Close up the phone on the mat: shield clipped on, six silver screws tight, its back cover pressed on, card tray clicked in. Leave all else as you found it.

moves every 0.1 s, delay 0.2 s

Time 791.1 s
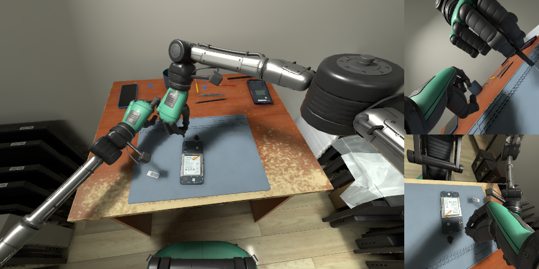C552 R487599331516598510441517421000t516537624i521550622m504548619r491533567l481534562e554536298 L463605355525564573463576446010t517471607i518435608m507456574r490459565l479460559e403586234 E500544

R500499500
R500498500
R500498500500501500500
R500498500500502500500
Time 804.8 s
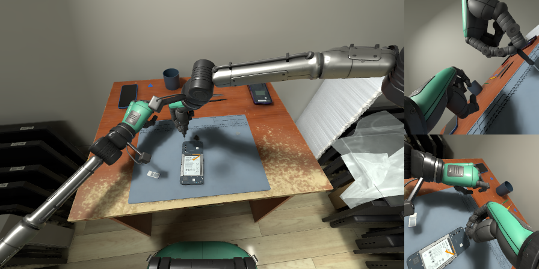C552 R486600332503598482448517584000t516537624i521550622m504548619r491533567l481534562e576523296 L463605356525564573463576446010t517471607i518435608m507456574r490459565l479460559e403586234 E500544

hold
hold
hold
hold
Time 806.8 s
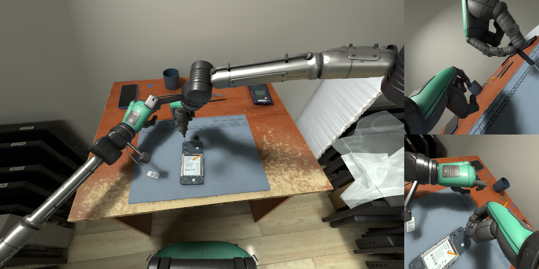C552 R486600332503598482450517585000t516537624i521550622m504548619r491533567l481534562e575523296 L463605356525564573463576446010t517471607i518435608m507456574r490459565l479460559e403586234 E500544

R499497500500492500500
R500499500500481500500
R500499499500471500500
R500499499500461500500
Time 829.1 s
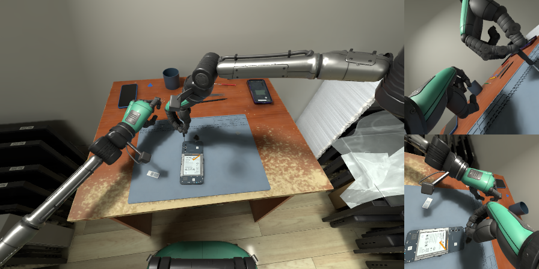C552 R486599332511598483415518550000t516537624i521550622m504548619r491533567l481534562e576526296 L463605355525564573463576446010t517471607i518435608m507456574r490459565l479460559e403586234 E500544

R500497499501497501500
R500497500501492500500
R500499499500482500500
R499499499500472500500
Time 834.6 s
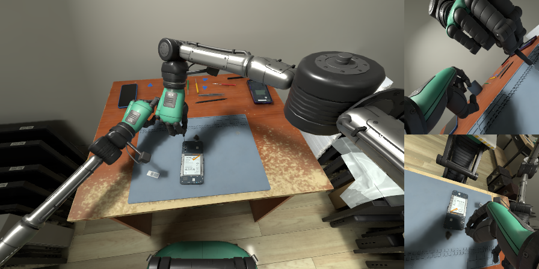C552 R487599332514598513468517407000t516537624i521550622m504548619r491533567l481534562e546536297 L463605355525564573463576446010t517471607i518435608m507456574r490459565l479460559e403586234 E500544

hold
hold
hold
hold
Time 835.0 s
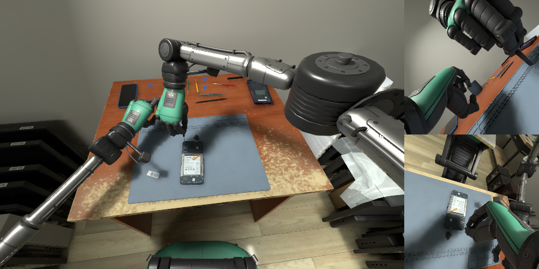C552 R487599332514598513468517407000t516537624i521550622m504548619r491533567l481534562e546536297 L463605355525564573463576446010t517471607i518435608m507456574r490459565l479460559e403586234 E500544

hold
hold
hold
hold
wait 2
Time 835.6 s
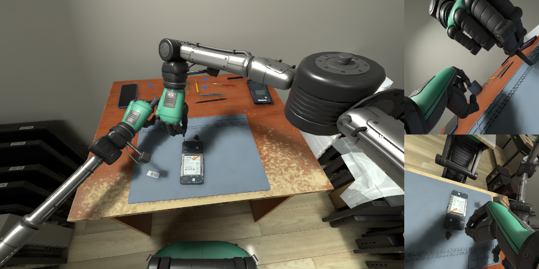C552 R487599332514598513468517407000t516537624i521550622m504548619r491533567l481534562e546536297 L463605355525564573463576446010t517471607i518435608m507456574r490459565l479460559e403586234 E500544

hold
hold
hold
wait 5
R501501499
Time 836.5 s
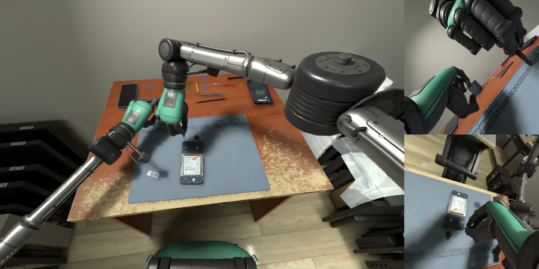C552 R487599332514598513468517407000t516537624i521550622m504548619r491533567l481534562e546536297 L463605355525564573463576446010t517471607i518435608m507456574r490459565l479460559e403586234 E500544

hold
R501501500500501500500
R500501500500504500500
R500501500500508500500
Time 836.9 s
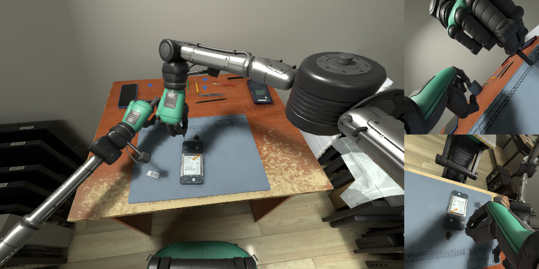C552 R487599332514598513467517407000t516537624i521550622m504548619r491533567l481534562e547536297 L463605355525564573463576446010t517471607i518435608m507456574r490459565l479460559e403586234 E500544

R500500500500512500500
R500500500500514500500
R500501500500515500500
R499501499500516500500
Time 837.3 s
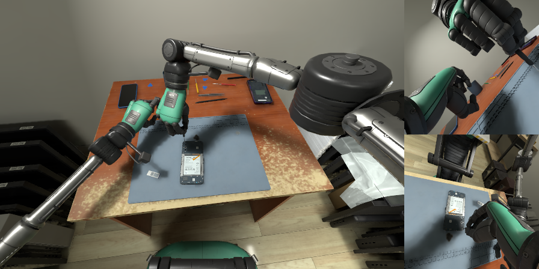C552 R487599332516598511452517414000t516537624i521550622m504548619r491533567l481534562e550536298 L463605355525564573463576446010t517471607i518435608m507456574r490459565l479460559e403586234 E500544

R500501500500516500500e513498501
R499500500500516500500
R500500501500516500500
R500500500500515500500
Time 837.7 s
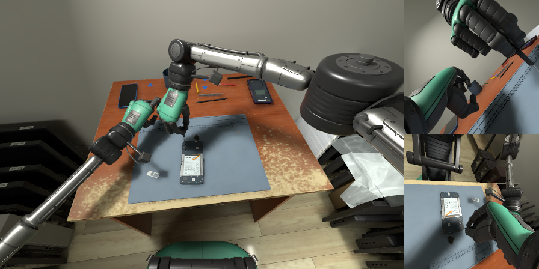C552 R487599331518598508436517425000t516537624i521550622m504548619r491533567l481534562e555536298 L463605355525564573463576446010t517471607i518435608m507456574r490459565l479460559e403586234 E500544

R500501500500515500500
R499500500500515500500
R500500500500516500500
R500500500500515500500
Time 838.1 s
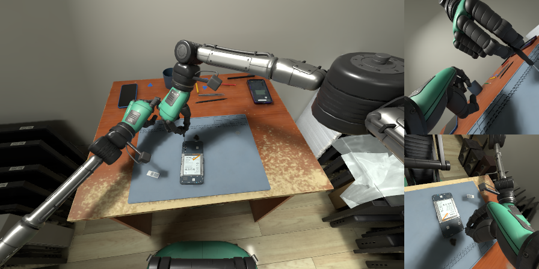C552 R487599331519598504422518440000t516537624i521550622m504548619r491533567l481534562e560536298 L463605355525564573463576446010t517471607i518435608m507456574r490459565l479460559e403586234 E500544

R500500500500513501500
R500500500500510501500
R500500500500506500500e504497500
hold
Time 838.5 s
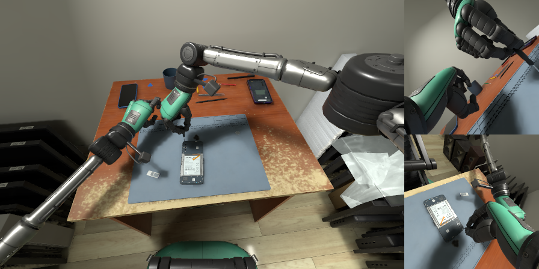C552 R487599331519598500412517456000t516537624i521550622m504548619r491533567l481534562e564536297 L463605355525564573463576446010t517471607i518435608m507456574r490459565l479460559e403586234 E500544

hold
hold
hold
R501500501500504500500
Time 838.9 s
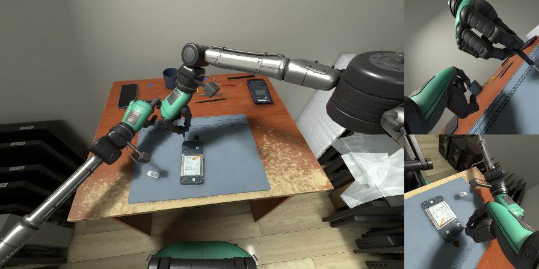C552 R487599331519598500411517457000t516537624i521550622m504548619r491533567l481534562e565535298 L463605355525564573463576446010t517471607i518435608m507456574r490459565l479460559e403586234 E500544

R501500501500509500500
R501500500500514500500
R500500500500516500500
R500500500500517500500
R499500500500518500500e511494499
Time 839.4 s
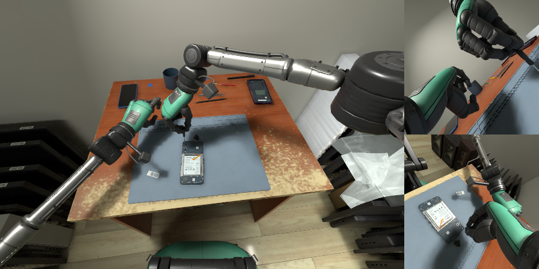C552 R487599331519598497406517470000t516537624i521550622m504548619r491533567l481534562e568535297 L463605355525564573463576446010t517471607i518435608m507456574r490459565l479460559e403586234 E500544

R500500500500518500500
R500500500500517500500
R500500500500515500500
R500500500500512500500
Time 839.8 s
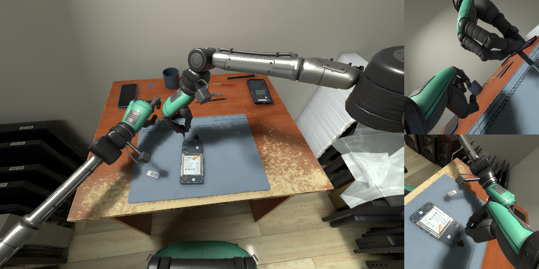C552 R487599331518598492402518497000t516537624i521550622m504548619r491533567l481534562e572533297 L463605355525564573463576446010t517471607i518435608m507456574r490459565l479460559e403586234 E500544

R500500500500507500500
hold
hold
R500500500500504500500
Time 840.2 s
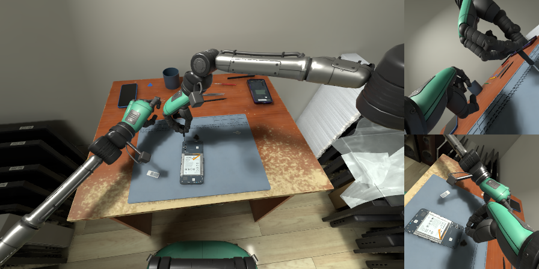C553 R487599331517598490402518508000t516537624i521550622m504548619r491533567l481534562e574532296 L463604355525564573463576446010t517471607i518435608m507456574r490459565l479460559e403586234 E500544

R499500500500508500500
R500500500500513500500e504492499
R500500500500516500500
R500500500500518500500
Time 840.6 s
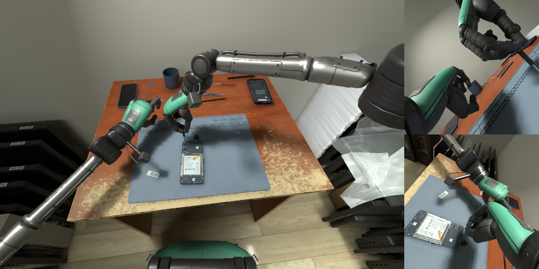C553 R487599331516598489403518515000t516537624i521550622m504548619r491533567l481534562e575530296 L463604355525564573463576446010t517471607i518435608m507456574r490459565l479460559e403585233 E500544

R499500500500518500500
R500499501501518500500
R500500501500517500500e503489499
R500500500500515500500
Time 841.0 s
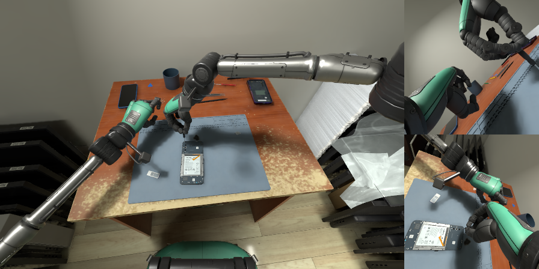C552 R486600331513598485411518541000t516537624i521550622m504548619r491533567l481534562e576527296 L463605356525564573463576446010t517471607i518435608m507456574r490459565l479460559e403586234 E500544

R500500500500511500500
R500499500500506500500
R500499500500503500500
hold
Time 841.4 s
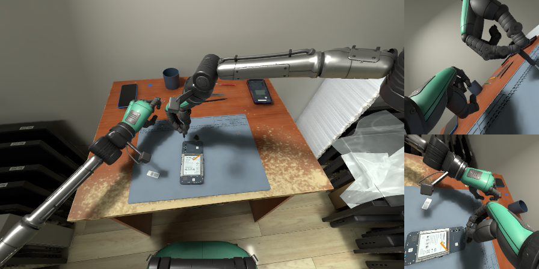C552 R486599331510598484418517555000t516537624i521550622m504548619r491533567l481534562e577524296 L463605355525564573463576446010t517471607i518435608m507456574r490459565l479460559e403586234 E500544

hold
R500500500
hold
R500499500
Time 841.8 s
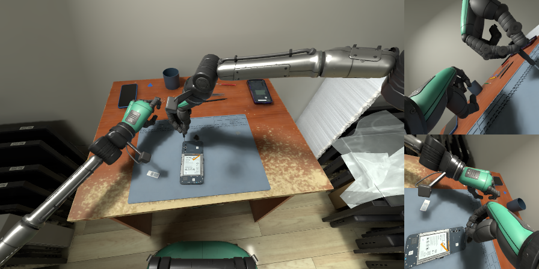C552 R486599331510598483419517556000t516537624i521550622m504548619r491533567l481534562e577524296 L463605355525564573463576446010t517471607i518435608m507456574r490459565l479460559e403586234 E500544

R499498501500501500500
R499497501500500500500
R500497501500496500500
R500497500500487500500
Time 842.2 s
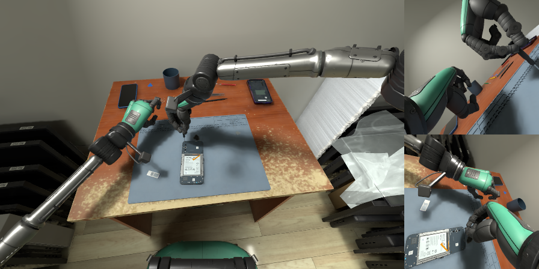C552 R486599331510598483419518556000t516537624i521550622m504548619r491533567l481534562e576524296 L463605355525564573463576446010t517471607i518435608m507456574r490459565l479460559e403586234 E500544

R500499500500476500500
R500500499500465500500
R500500498500454500500
R500499498500447500500e476517504
